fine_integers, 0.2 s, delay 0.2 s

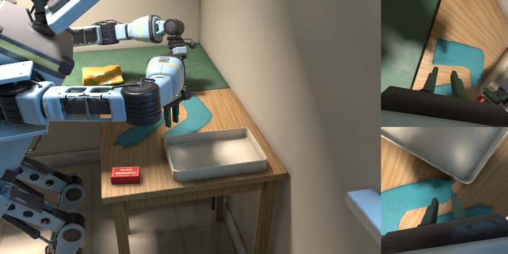R 517 -105 70, 0 -1 -100, -77 -63 0, 30. L 620 215 87, 0 -44 -90, 14 -89 43, 30. Base. Camera 294 -1253 756, 21 83 -52, 97 -25 0
51672,-10483,6989,28365,-13408,71,2983,62043,21533,8690,26817,1894,-367,3026,0,0,0

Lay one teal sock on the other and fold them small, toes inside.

51662,-10489,7005,28369,-13411,70,2982,63080,19096,9764,29163,1357,-456,3026,-12,-10,0
